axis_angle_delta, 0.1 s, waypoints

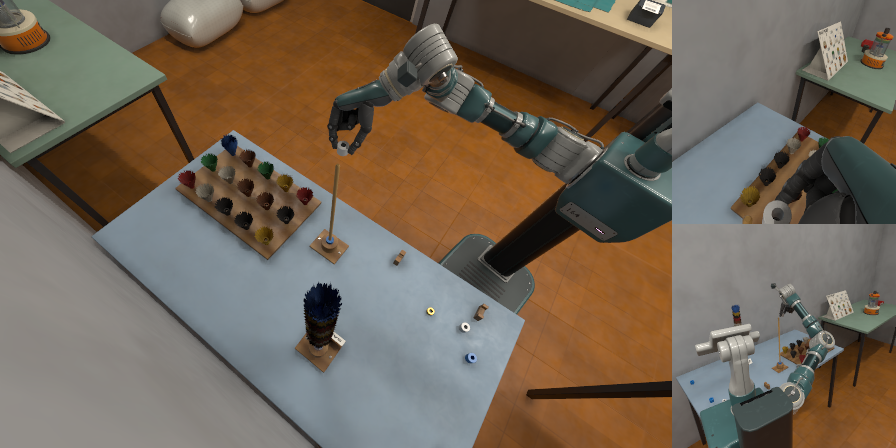R 588 -478 417, 42 19 -89, 42 -91 1, 10, tips 15 29 124, 15 62 126, 7 45 62, -10 43 56, -22 41 51. Base. Camera 938 -173 898, -38 -32 -87, -73 68 6

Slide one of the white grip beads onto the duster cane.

position: 2.1 1.3 -0.5; rotation: -0.21 0.07 0.97 0.5; gripper: 0.0; thumb: 0.1 0.8 -0.2; index: 0.1 -0.8 -0.2; middle: 0.0 0.0 0.0; ring: 0.0 0.0 0.0; little: 0.1 -0.1 0.1
base: 0.0 0.0 0.0
